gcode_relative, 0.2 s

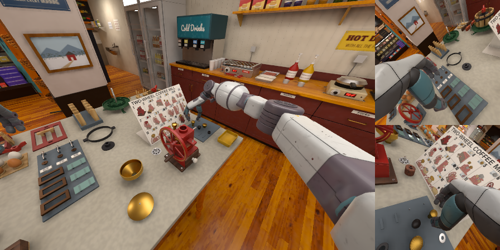R 931 -306 80, -1 0 -100, 37 93 -1, 42, tips 21 27 153, 34 89 155, 9 89 154. L 666 424 336, 0 0 -100, -98 -18 0, 83, tips 22 -6 153, 34 -109 155, 9 -109 154. Base. Head -18 37. Camera 213 -27 602, 76 -25 -61, -31 -95 0

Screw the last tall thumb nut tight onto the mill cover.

T1 G91 G1 X-0.1 Y0.3 Z-15.7 A0.0 B0.0 C0.0 S39.6
T1 M100 (thumb) 0.2 1.3 0.0
T1 M100 (index) 0.0 -1.4 -0.1
T1 M100 (middle) 0.0 -2.1 0.0
